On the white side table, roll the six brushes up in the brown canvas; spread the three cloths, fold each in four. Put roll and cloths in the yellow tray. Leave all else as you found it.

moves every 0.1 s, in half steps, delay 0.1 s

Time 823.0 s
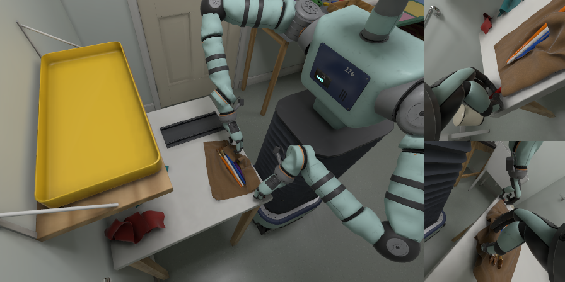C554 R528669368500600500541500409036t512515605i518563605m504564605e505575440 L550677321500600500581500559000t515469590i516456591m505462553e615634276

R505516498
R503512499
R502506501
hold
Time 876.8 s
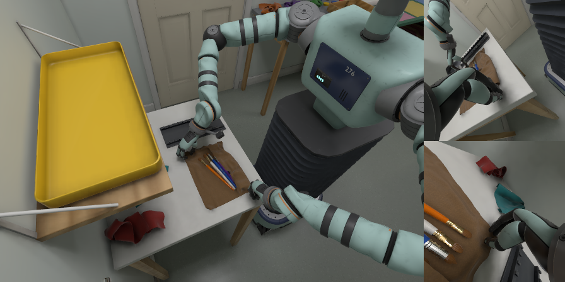C554 R483674360500600500418500443014t513528604i518553605m504555605e507601442 L544673318500600500556500417000t512464604i518456606m503459605e609596260

L497504510
L496502512
L494498513
L494496513
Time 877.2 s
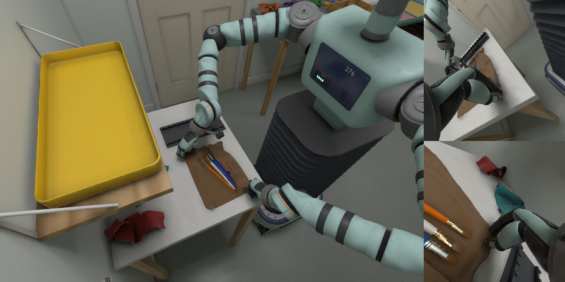C554 R483674360500600500418500443014t513528604i518553605m504555605e507601442 L543674320500600500556500417000t512464604i518456606m503459605e607598261

L493498514
L492498516
L492496516t501495498i499504499m500503499
L492496516t501491496i499507497m501504498
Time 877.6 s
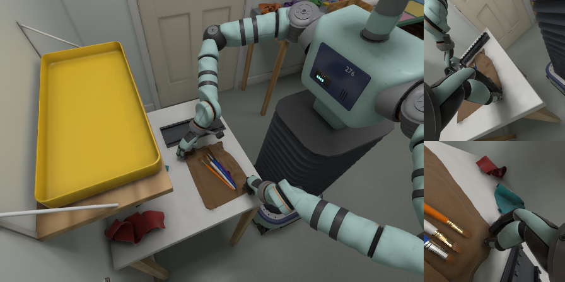C554 R483674360500600500418500443014t513528604i518553605m504555605e507601442 L541674323500600500556500417000t512464604i518456606m503459605e604599262

L492496516t501489496i499508497m501504498
L492498516t502489496
L495498515
L496498512
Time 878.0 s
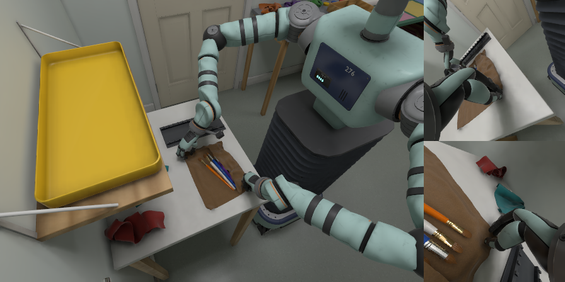C554 R483674360500600500418500443014t513528604i518553605m504555605e507601442 L539674326500600500556500417000t512462604i519457606m504460605e602599263

L496498509
L496498507
hold
L500496504
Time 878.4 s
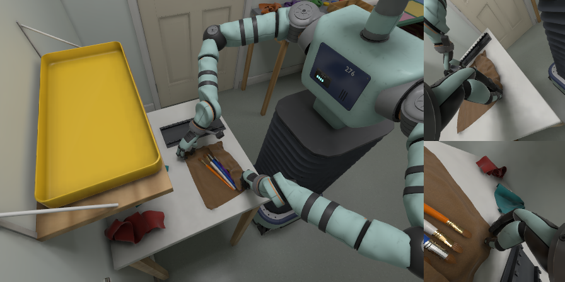C554 R483674360500600500418500443014t513528604i518553605m504555605e507601442 L538674327500600500556500417000t513462604i519457606m504460605e600600264

hold
hold
L502498501i498508497
hold
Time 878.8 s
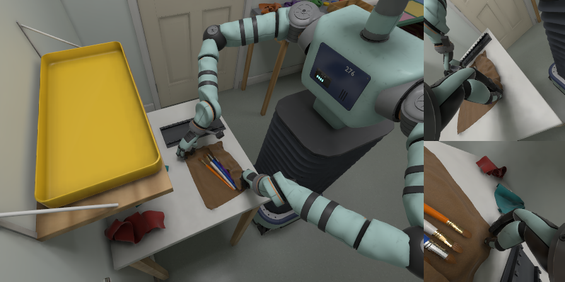C554 R483674360500600500418500443014t513528604i518553605m504555605e507601442 L538674328500600500556500417000t513462604i519457606m504460605e600600264

hold
hold
hold
hold
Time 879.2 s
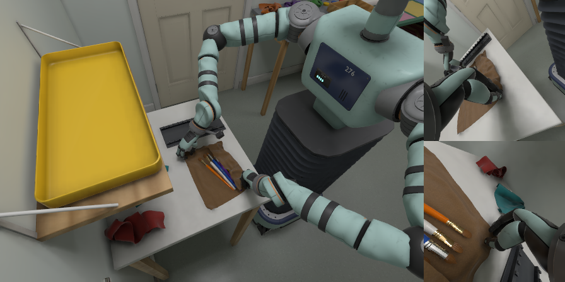C554 R483674360500600500418500443014t513528604i518553605m504555605e507601442 L538674328500600500556500417000t512462604i518457606m504460605e600600264

hold
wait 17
R502494501t500497501i500502501m500501501 L505498494
R503486504t500490501i500508501m500507501 L509496487
R503478504t500483500i500514500m500513500 L512494481m500504498
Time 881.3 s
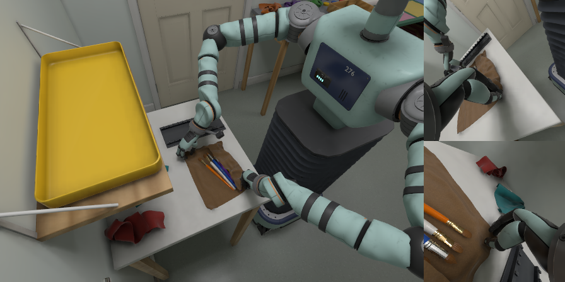C554 R483674360500600500418500443015t513527604i518554605m504555605e507601442 L538674327500600500556500417000t512462604i518457606m504460605e600600264

R504472502t500483500i500515500m500514500 L514494480
R504474502 L513494482
R503478504 L512494486
R502484505 L507494490500498500500
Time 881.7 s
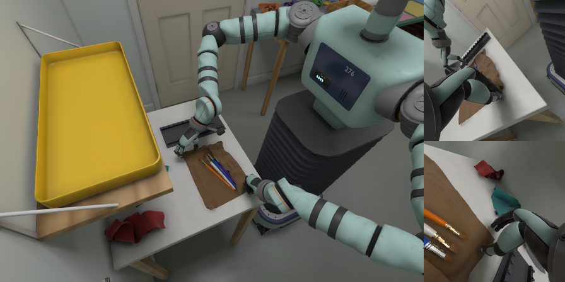C554 R484669360500600500418500443046t513510605i518569606m503569605e506598444 L540673323500600500556500417000t512462604i518457606m504460605e604598262

R506486505 L503492495498494499500
R508488506 L501492498498490499500t501495498i500505498m500500499
R510490507 L501490498500486500500t500498499i500503499m499499500
R513490509 L499490497502482501500
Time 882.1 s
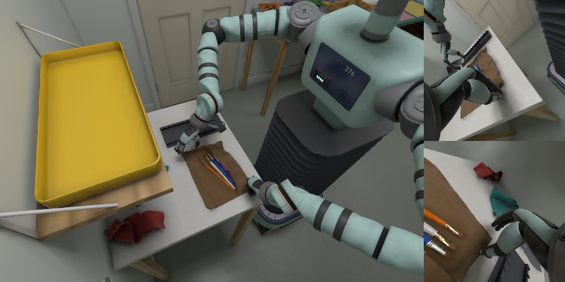C554 R484666361500600500418500443050t513508605i518571606m503570605e506596445 L541672321500600500560500420000t512462604i518457606m504460605e606597261

R515488510 L499490497500478500500
R519490512 L499490497500474500500i500503499
R518490513 L499488497500472500500
R518490513 L497488496500470500500
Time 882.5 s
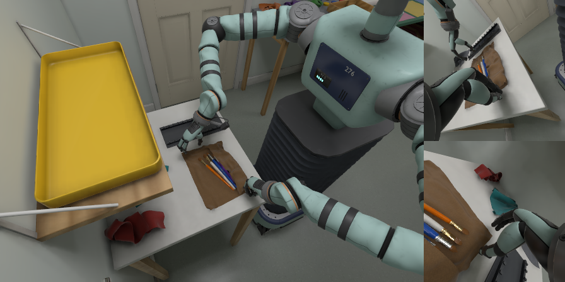C554 R487665363500600500418500443050t513508605i518571606m503570605e506596447 L541670320500600500572500431000t512463604i518456606m503459605e608597260

R521492513 L497490496497468501500
R521492515 L496488498497466501500m501501500
R521492515 L496488498500466500500
R521492513 L496488498500466500500m501501499
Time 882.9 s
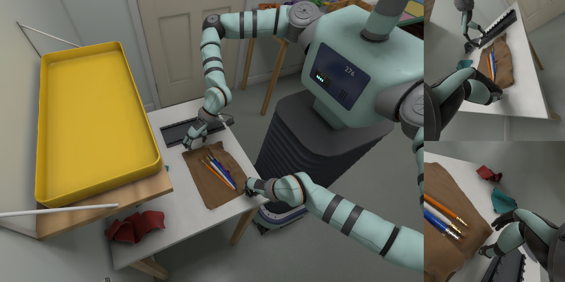C554 R492663366500600500418500443050t513508605i518571606m503570605e507595450 L540668319500600499587500450000t512463604i519457606m503459605e611600260

R521494513500502500500e500492504 L495488497500466500500m500501499e497512501
R520494514 L495488497502466501500e496512503
R518494513 L496488498499466502500e496516504
R519494512 L496490498499470502500
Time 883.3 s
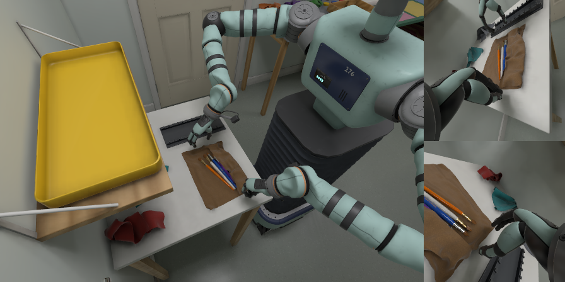C554 R496662369500600500417500444050t513508605i518571606m503570605e507594452 L538666318500600500597500475000t512463604i519457606m503459605e611603261

R519494512 L496490498500472500500
R517496511 L498492499500474500500
R513496509 L498492499500478500500i499502499
R512496508 L498492499498482499500t500498499
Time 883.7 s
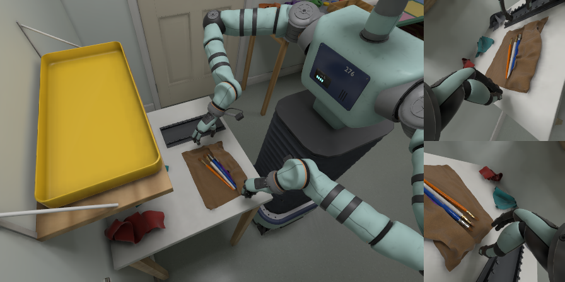C554 R499662371500600500417500444050t513508605i518571606m503570605e507593454 L537665317500600500600500497000t512463604i519457606m503459605e610606262

R511498505 L497494501498486499500
L500496500499492502500i500502499
hold
R502496501 L504496502500500500500
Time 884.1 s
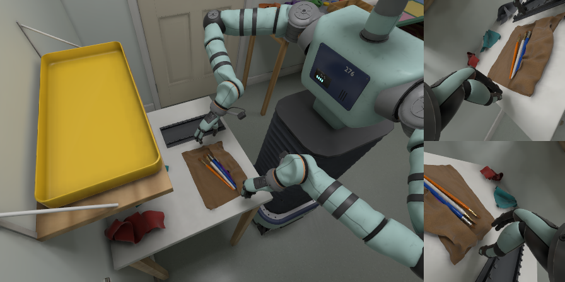C554 R501662372500600500417500444050t513508605i518571606m503570605e507594455 L536664317500600500600500507000t512463604i518456606m503459605e609607263

hold
hold
R502498496501502498500t500497500i500503500m500503500 L493496501500506500500
R504498491502504496500t500491500i500508500m500509500 L481496502503514499500
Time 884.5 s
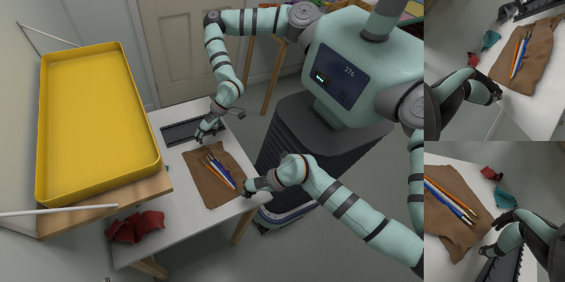C554 R501662372500600500417500444050t513508605i518571606m503570605e507593455 L537664317500600500600500508000t512463604i519456605m503459605e609607263

R505498485503506495500t500486500i500513500m500514500 L472494502505518498500
R506498483504508493500t500484498i500513499m500516499 L468492502506522501500
R505498480504510493500i500510498 L465492503506526501500
R506498479505510494500m500506500 L460492505507530499500
